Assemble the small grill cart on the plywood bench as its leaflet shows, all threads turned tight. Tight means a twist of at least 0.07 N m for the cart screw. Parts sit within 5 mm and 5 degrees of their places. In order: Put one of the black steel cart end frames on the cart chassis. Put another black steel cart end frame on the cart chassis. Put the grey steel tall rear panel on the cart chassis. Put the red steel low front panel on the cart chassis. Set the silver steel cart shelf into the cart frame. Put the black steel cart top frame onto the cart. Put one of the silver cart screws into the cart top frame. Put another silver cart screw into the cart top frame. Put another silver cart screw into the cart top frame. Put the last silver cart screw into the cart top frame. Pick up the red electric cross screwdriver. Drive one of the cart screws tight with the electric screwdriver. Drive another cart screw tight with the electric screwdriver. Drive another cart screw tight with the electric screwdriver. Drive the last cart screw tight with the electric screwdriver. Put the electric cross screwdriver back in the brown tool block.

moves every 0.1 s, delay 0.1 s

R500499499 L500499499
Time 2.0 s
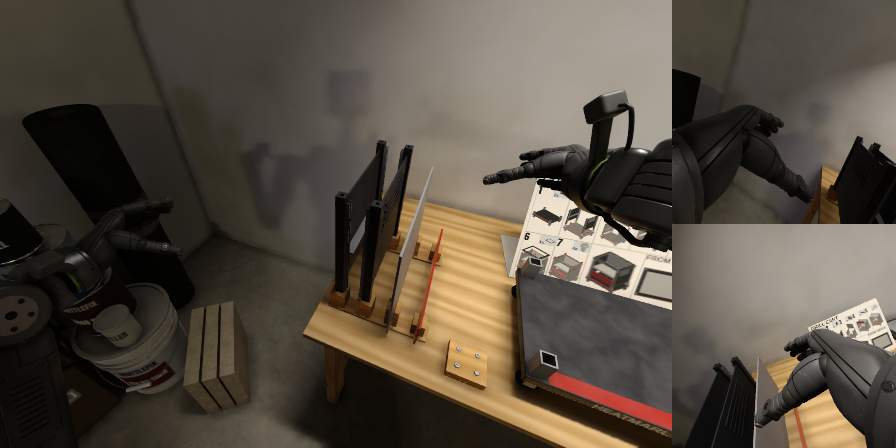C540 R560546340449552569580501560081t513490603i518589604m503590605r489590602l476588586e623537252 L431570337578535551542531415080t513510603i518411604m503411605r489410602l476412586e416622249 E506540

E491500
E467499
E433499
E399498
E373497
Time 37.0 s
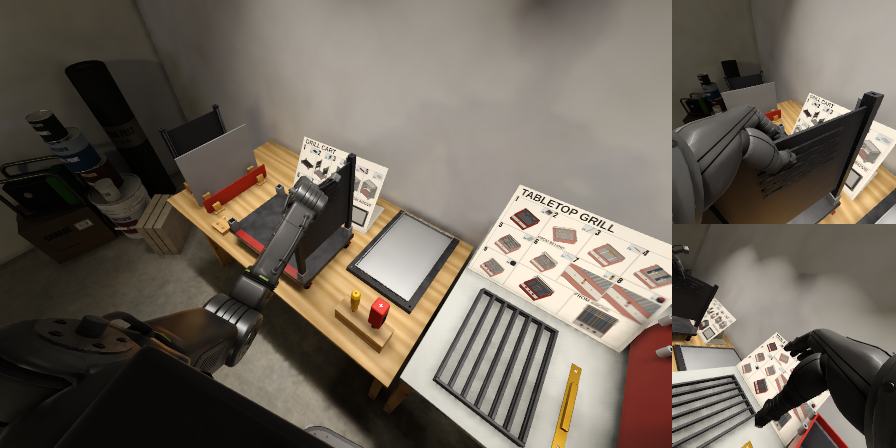C548 R629611269484586549506451587081t513490603i518589604m503590605r489590602l476588586e587603176 L484633402539578549569511428000t512469604i517458605m506459603r490462602l478461591e451615295 E524549

L498497496501500499500
L497501493502500499500
L496504491503500499500
L496505491503500499500m498509494r501505497
L496507492503500499500
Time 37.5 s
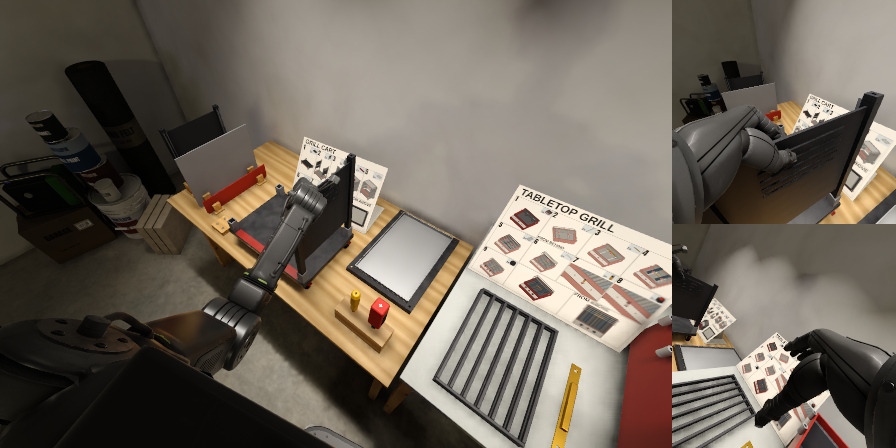C548 R629611269484586549506451587081t513490603i518589604m503590605r489590602l476588586e587603176 L484634401539577550569512428000t513469604i517458605m506459603r490462602l478461591e450616294 E524549

L496509493
L497512495502500499500
L498513496i498526484m502508496r501504498
L499512497
L499509497
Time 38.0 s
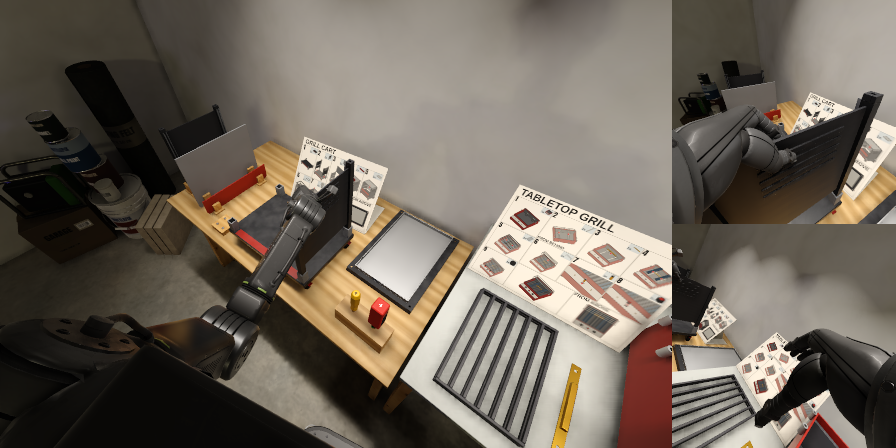C548 R629611269484586549506451587081t513490603i518589604m503590605r489590602l476588586e587603176 L483639399540576552569512429000t512469604i517458605m502460603r491462601l478461591e450617291 E524549

L498505498
hold
hold
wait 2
L500498498500500500500t502475489i499514494m502504498r500502499
Lt499500500i500501500m500501500r500501500
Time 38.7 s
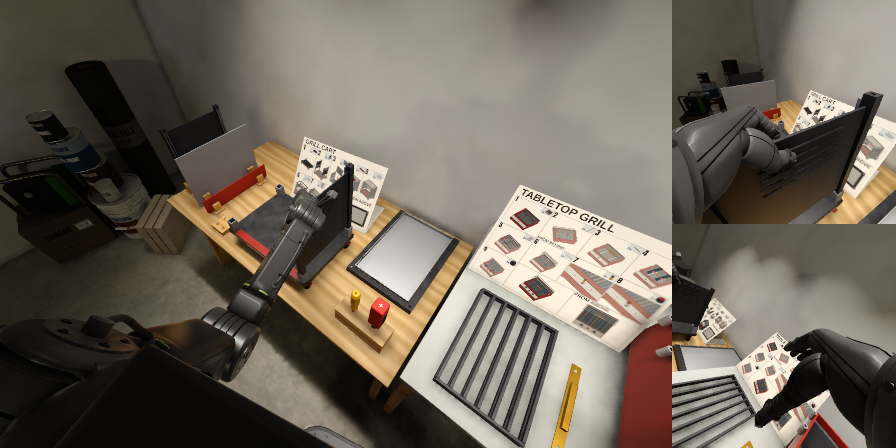C548 R629611269484586549506451587081t513490603i518589604m503590605r489590602l476588586e587603176 L483642399540576552569513429000t512469604i517458605m502460603r491462602l478461591e450618290 E524549

Lt500501500i500499500m499499500r500499500l500499500
Lt500501500i500498500m499498500r500498500l500498500
Lt501500499i500495500m499497499r500497500l500497500
Lt501501499i500496500m500497500r500496500l500496500
Lt501506499i500487500m499491501r499485502l498488501
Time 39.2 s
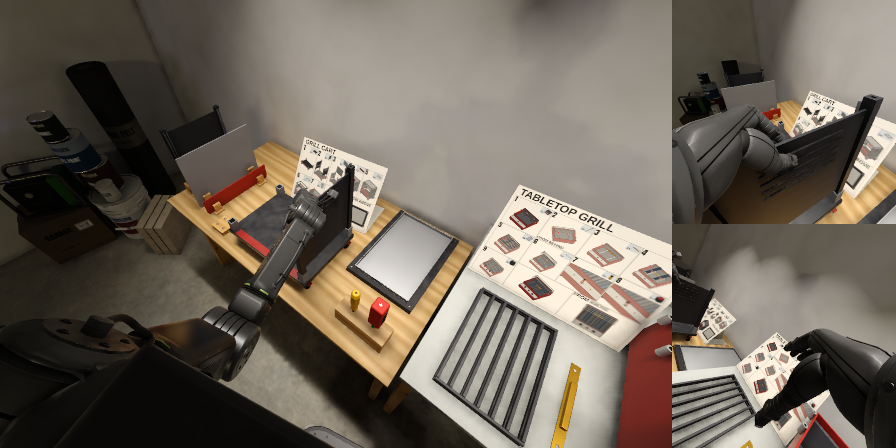C548 R629611270484585549506451587081t513490603i518589604m503590605r489590602l476588586e587603177 L483642400540576552569513429003t512473605i517457606m502457603r491460602l478459591e451618291 E524549

Lt501509500i500483498m500489502r499485501l499487501
L498500499t500506500i500488498m501490501r500486501
Lt500502500i500495499m501494501r500493500l500493500
Lt500499500r500497499l500495500
Lm501498501
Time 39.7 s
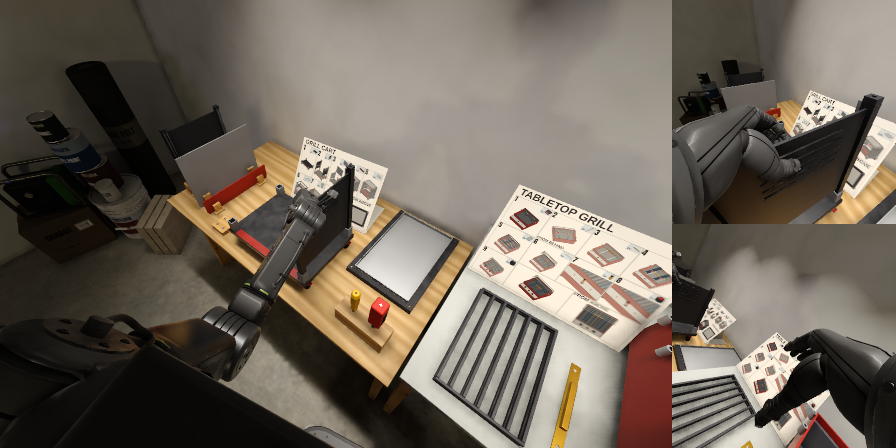C548 R629611270484585549506451587081t513490603i518589604m503590605r489590602l476588586e587603177 L483642400540576552569513429023t513479604i517442605m502444605r490443603l477444592e450618291 E524549

Lm501499500
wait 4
L499500500
hold
hold
hold
L497489497e494500501
L496477495
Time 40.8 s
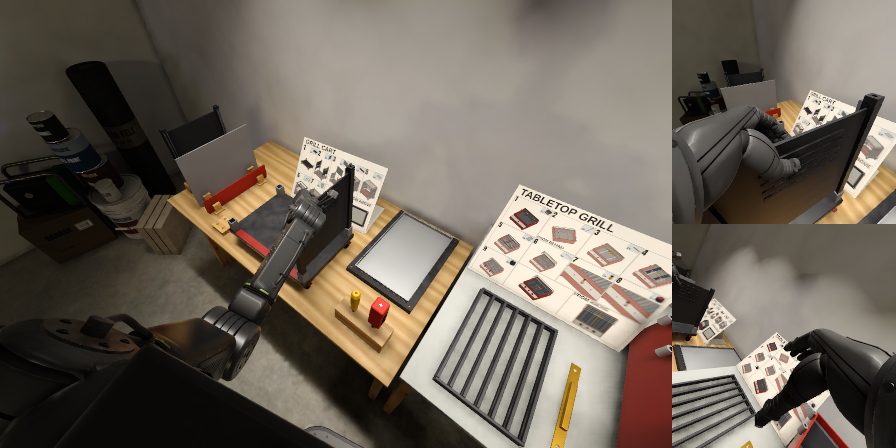C548 R629611270484585549506451587081t513490603i518589604m503590605r489590602l476588586e587603177 L483642400540576552569513429023t513479604i517443605m503443605r490443602l477442592e450617291 E524549

L494467494
L494462493
L494462493
L495465494
L496476496
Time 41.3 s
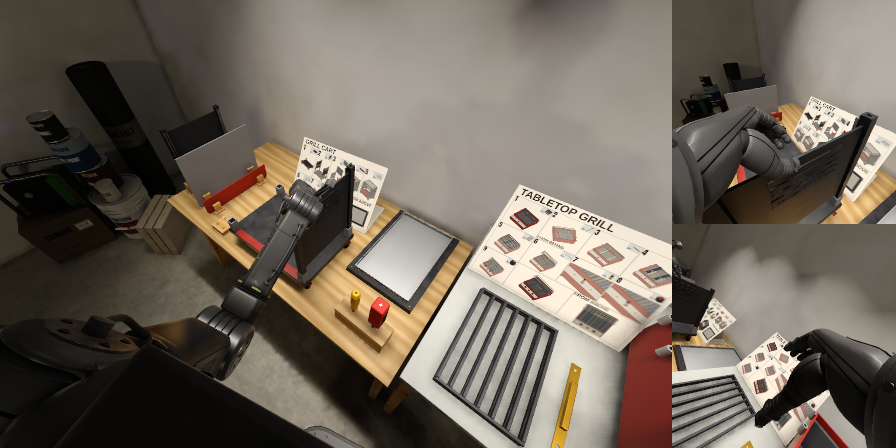C548 R629611270484585549506451587081t513490603i518589604m503590605r489590602l476588586e587603177 L482631398540576552569513429023t513479604i517443605m503443605r490443602l477442592e448617291 E524549

L497486497
hold
L498498499
hold
hold
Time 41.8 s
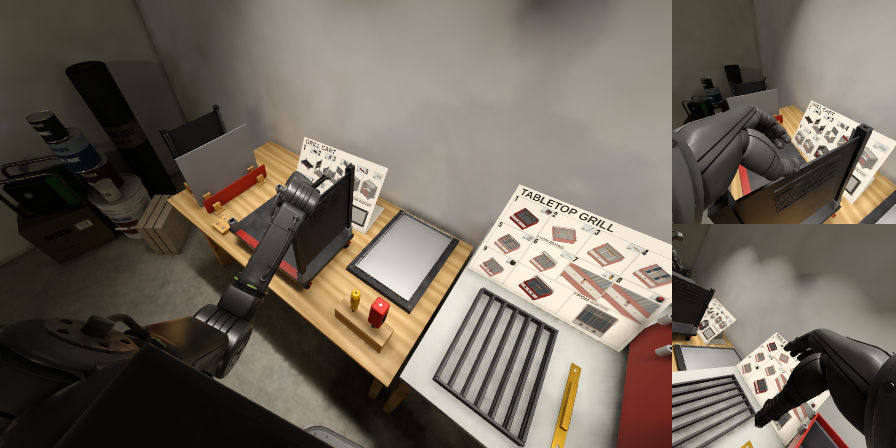C548 R629611270484585549506451587081t513490603i518589604m503590605r489590602l476588586e587603177 L481625397540576552569513429023t513479604i517443605m503443605r490443602l477442592e447617292 E524549

B500501500
B501505499
B502512498
B503519498
B504525497
B505530496
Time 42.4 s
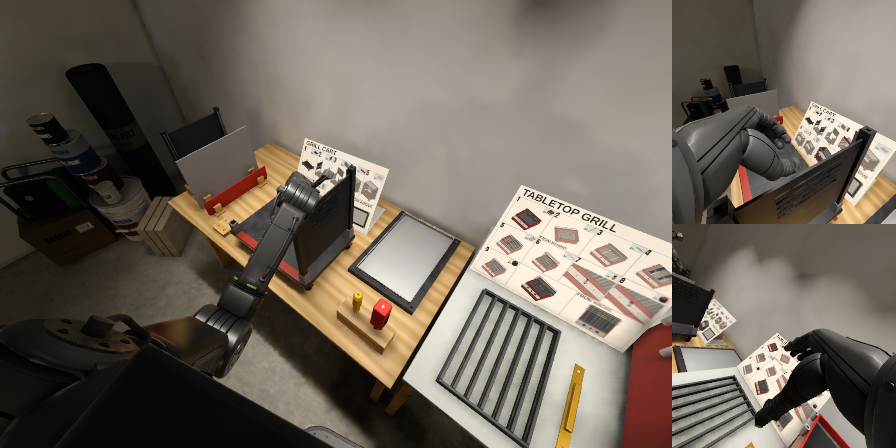C548 R629611270483585549507451587081t513490603i518589604m503590605r489590602l476588586e586603178 L480625397540576552569513429023t513479604i517443605m503443605r490443602l477442592e446617293 E524549

B506536495
B506541495
B507547494
B508551493
B510556492
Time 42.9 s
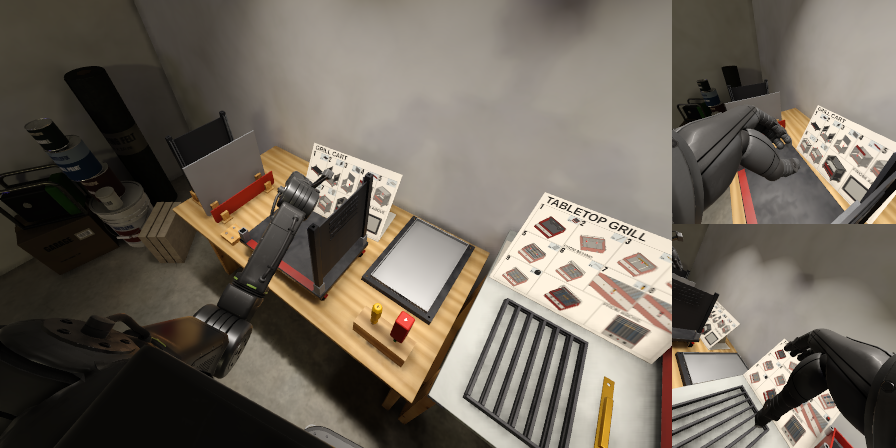C548 R629611270483585549507451587081t513490603i518589604m503590605r489590602l476588586e586603178 L481625397540576552569513429023t513479604i517443605m503443605r490443602l477442592e446617292 E524549

B510560492
B510564492
B511567491
B512570491
B512573490
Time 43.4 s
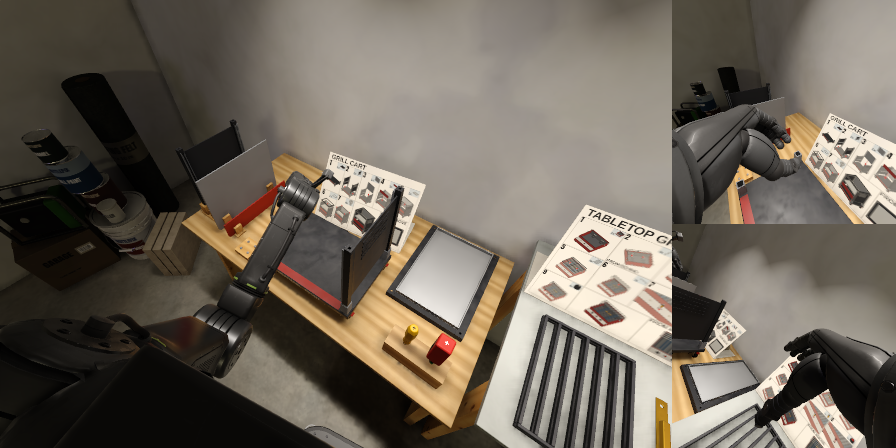C548 R629611270484585549506451587081t513490603i518589604m503590605r489590602l476588586e587603177 L481625397540576552569513429023t513479604i517443605m503443605r490443602l477442592e447617292 E524549

B512574490
B513575490
B513576490
B512576490
B512576490
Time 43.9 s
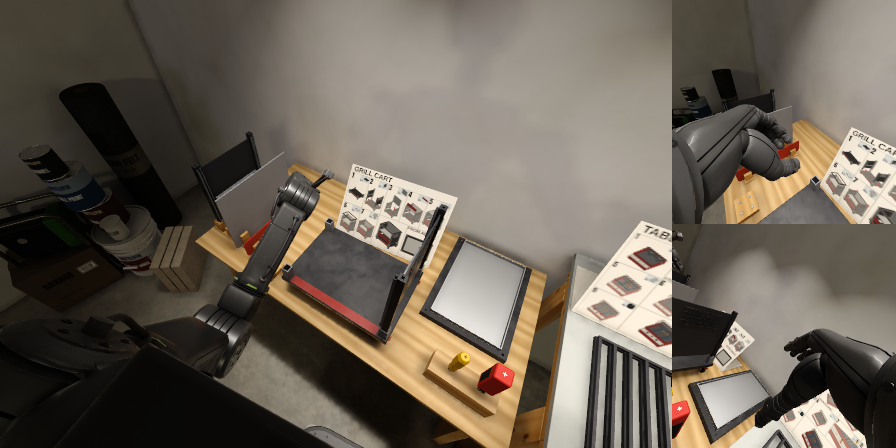C548 R629611270484585549506451587081t513490603i518589604m503590605r489590602l476588586e583603179 L481625397540576552569513429023t513479604i517443605m503443605r490443602l477442592e444617294 E524549

B512575491
B512574490
B512571490
B512569491
B511566492
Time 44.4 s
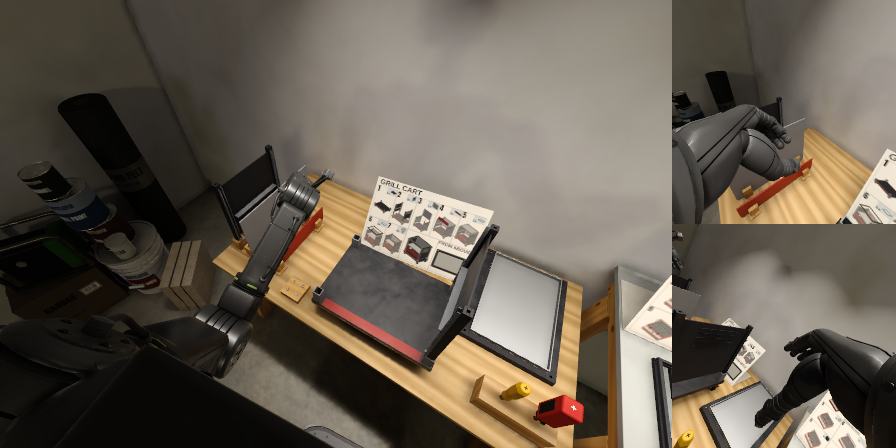C548 R629610270484586549506451587081t513490603i518589604m503590605r489590602l476588586e584603179 L481625397540576552569512429023t513479604i517443605m503443605r490443602l477442592e445617294 E524549

B510563492
B510559492
B509555493
B508550493
B507545494
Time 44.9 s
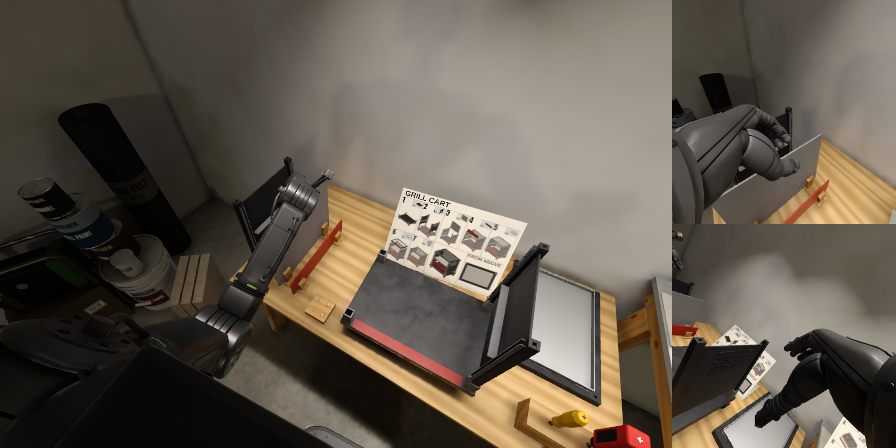C548 R629610270484586549506451587081t513490603i518589604m503590605r489590602l476588586e588603177 L481625397540576552569512429023t513479604i517443605m503443605r490443602l477442592e448617292 E524549

B507540494
B506534495
B505528496
B503522498
B502517498
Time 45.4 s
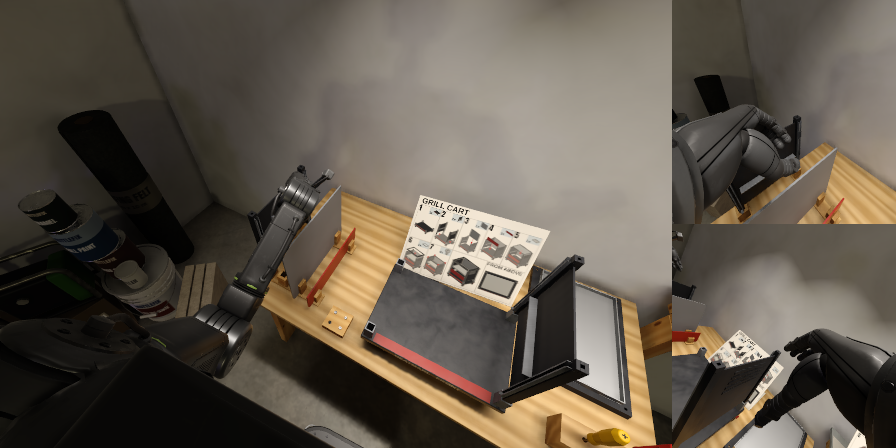C548 R630610270484586549506451587081t513490603i518589604m503590605r489590602l476588586e588603177 L481625397540576552569512429023t513479604i517443605m503443605r490443602l477442592e448617291 E524549

B501510499
hold
hold
hold
hold
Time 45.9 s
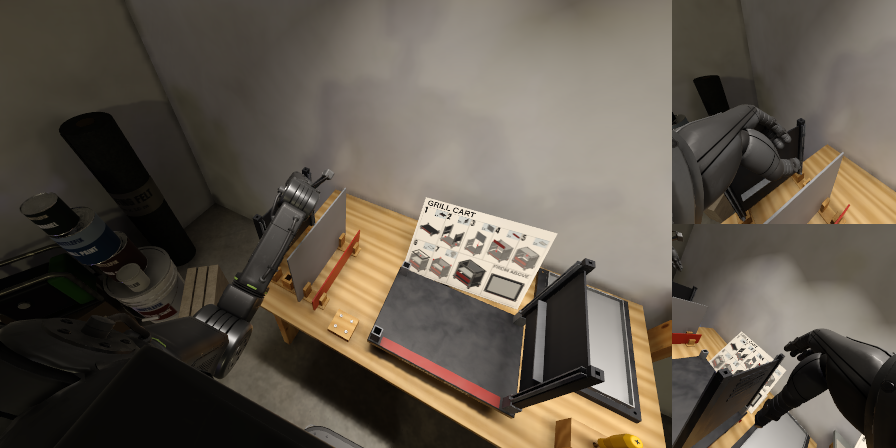C548 R629610270484586549506451587081t513490603i518589604m503590605r489590602l476588586e587603177 L481625397540576552569512429023t513479604i517443605m503443605r490443602l477442592e448617292 E524549

hold
hold
L486505505499497499500l500499500
L474511510498494498500t500501500i500499500m500499500r500499500l500498500
L460518517497490496500
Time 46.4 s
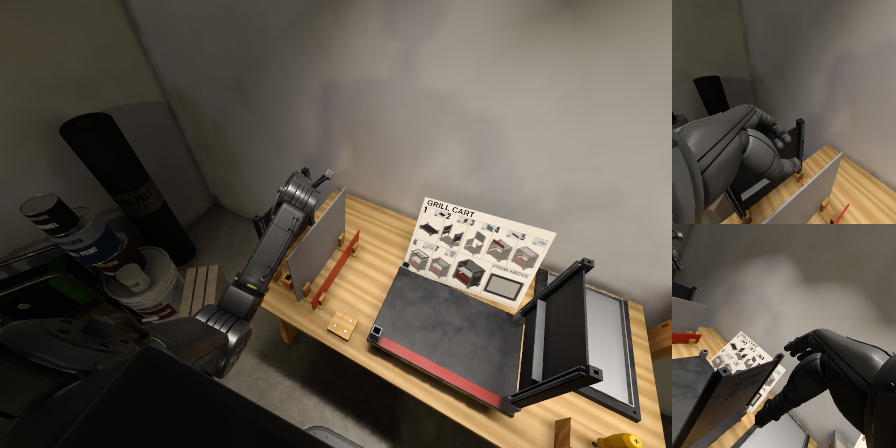C548 R629610270484585549506451587081t513490603i518589604m503590605r489590602l476588586e587603177 L481625397540576552569512429023t513479604i517443605m503443605r490443602l477442592e447617292 E524549

L450522521497487495500
L444525523497485495500
L442526524496484495500e492491515
L444528523496485496500e492489518
L449530521496486496500
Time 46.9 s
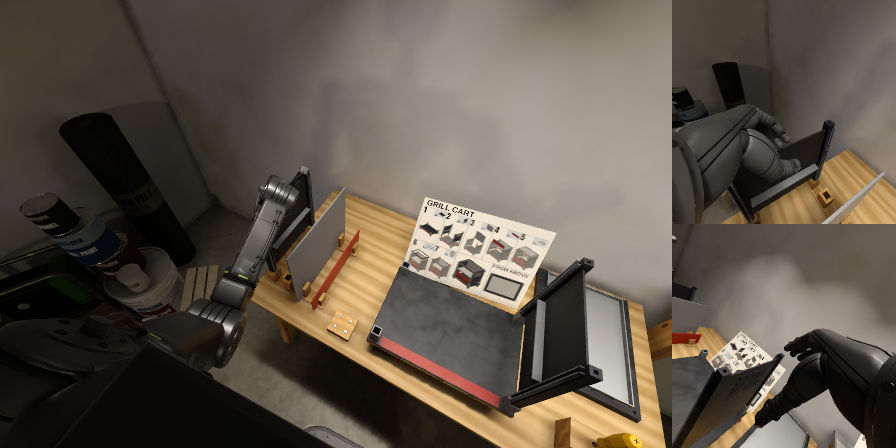C548 R629611270484585549506451587081t513490603i518589604m503590605r489590602l476588586e587603177 L462634405535576555581505441024t513479604i517442605m503442605r490442602l477440592e445615295 E524549

L464532514
L478532507499494498500
L491524502
hold
hold
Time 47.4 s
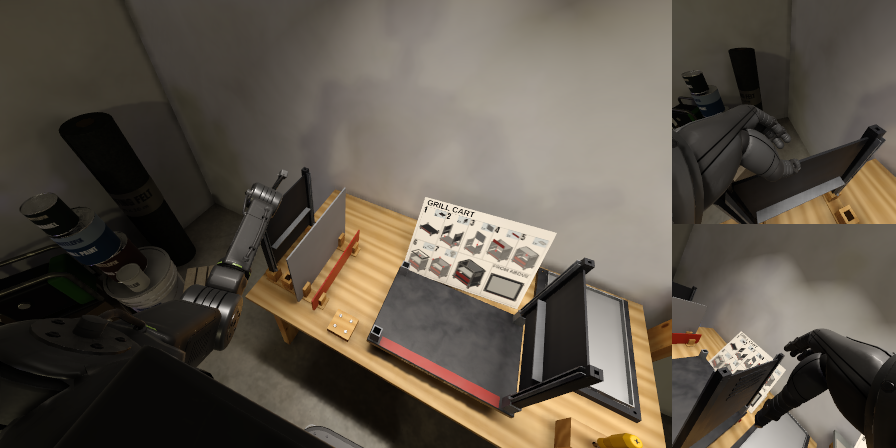C548 R629610270484585549506451587081t513490603i518589604m503590605r489590602l476588586e587603177 L449646411532576556587500451024t513479604i517442605m503442605r490442602l477440592e444612300 E524549

hold
hold
L503506505
L506514509
L507521510
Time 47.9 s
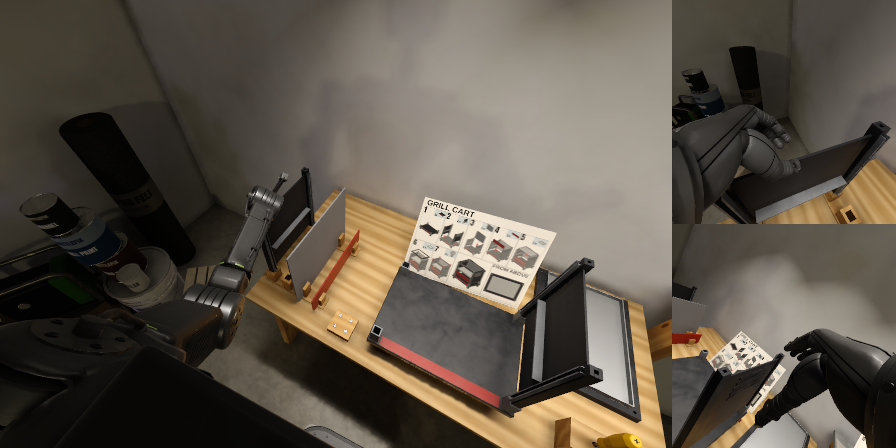C548 R629610270484585549506451587081t513490603i518589604m503590605r489590602l476588586e587603177 L449648412531576556588500452024t513479604i517442605m503442605r490442602l477440592e444612300 E524549

L505524508
L502526504
L500526501
L499523499
L499519499
